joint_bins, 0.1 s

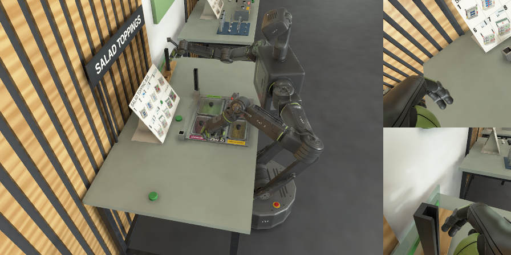R joints 44 46 -18 69 7 -81 107, 593 -602 975, 55 -10 -83, -19 -98 -1, 42, tips 15 19 124, 23 75 125, 6 76 126, -10 40 66, -21 39 59. L joints 81 93 -60 132 85 -74 33, 369 338 1102, 0 1 -100, -99 15 0, 43, tips 15 -18 124, 24 -75 125, 6 -75 126, -10 -40 66, -22 -39 60. Torso joints 449. Base. Camera 452 1243 2019, 1 -73 -68, -100 3 -5

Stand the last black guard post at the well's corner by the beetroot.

132 124 126 118 125 135 128 110 128 128 128 128 128 128 128 128 128 128 128 128 128 128 128 128 128 128 128 128 128 128 113 128 128 128 128 128 128 128 128 128 128 128 128 128 128 128 128 128 128 128
